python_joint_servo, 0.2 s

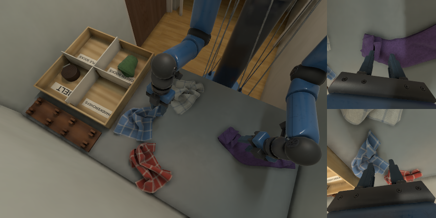R joints 9 -2 124 -1 -108 5, 442 -274 116, 24 -5 -97, 23 97 1, 39. L joints -7 8 100 20 -114 -13, 444 98 62, -15 -30 -94, 43 84 -34, 38. Torso joints 656. Base. Camera 660 -139 731, -33 -17 -93, -36 93 -4
right.servo_j([0.150, -0.037, 2.166, -0.016, -1.884, 0.081])
right.gripper.move(0.039)
left.servo_j([-0.127, 0.143, 1.753, 0.353, -1.991, -0.221])
left.gripper.move(0.038)
torso.move(0.656)
base.move(0.000, 0.000, 0.000)

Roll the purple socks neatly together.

right.servo_j([0.149, -0.037, 2.165, -0.016, -1.884, 0.081])
left.servo_j([-0.151, 0.143, 1.783, 0.315, -2.008, -0.204])
